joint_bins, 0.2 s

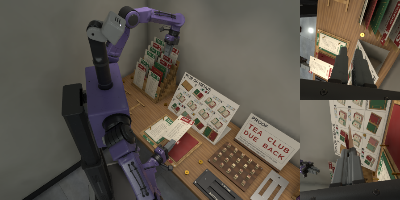R joints 34 66 74 123 104 -70 52, 362 -127 130, 83 55 7, 16 -12 -98, 2. L joints 153 11 -15 83 37 -107 -43, 466 364 391, -31 -20 -93, 79 48 -37, 13. Torso joints 832. Base. Camera 67 -757 1177, 17 68 -72, 97 -24 0

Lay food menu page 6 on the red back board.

120 120 128 109 133 118 139 0 128 122 123 133 120 151 119 35 128 128 128 128
